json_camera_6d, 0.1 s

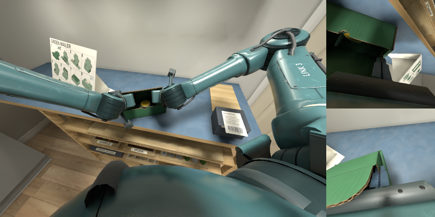R -7 -62 528, -19 -12 97, 98 -9 18, 2. L -181 -33 497, -18 -13 98, -96 24 -15, 2. Base. Head -22 46. Camera 430, 0 -70 -72
{"right": {"position": [-0.007, -0.062, 0.528], "rotation": [-0.063, -0.989, -0.135, 0.980, -0.087, 0.178], "gripper": 0.002}, "left": {"position": [-0.181, -0.033, 0.497], "rotation": [0.214, 0.962, 0.168, -0.960, 0.239, -0.146], "gripper": 0.002}, "base": [0.000, 0.000, 0.000], "head": [-0.380, 0.801]}

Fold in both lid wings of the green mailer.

{"right": {"position": [-0.006, -0.063, 0.528], "rotation": [-0.060, -0.989, -0.133, 0.982, -0.082, 0.172], "gripper": 0.020}, "left": {"position": [-0.181, -0.034, 0.496], "rotation": [0.215, 0.962, 0.170, -0.962, 0.239, -0.134], "gripper": 0.000}, "base": [0.000, 0.000, 0.000], "head": [-0.378, 0.799]}
